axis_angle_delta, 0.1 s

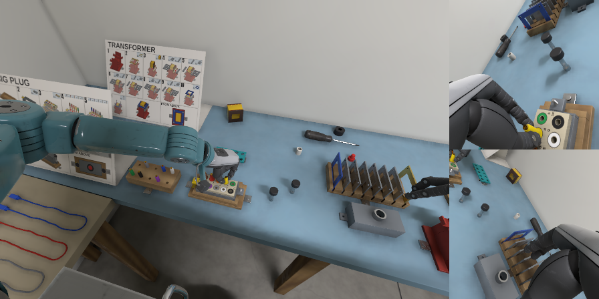R 384 -335 194, 0 -1 -100, 87 50 0, 96, tips 15 -12 123, 21 106 124, 4 106 125. L 455 107 66, 0 0 -100, -77 64 0, 0, tips 16 -35 124, 16 -57 126, 7 -44 67. Base. Head 15 48. Camera 120 20 577, 65 17 -74, 26 -97 0

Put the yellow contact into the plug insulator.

right position: 0.0 0.0 0.0
left position: 0.0 0.0 0.0; gripper: 0.0; middle: 0.0 0.0 0.0
base: 0.0 0.0 0.0
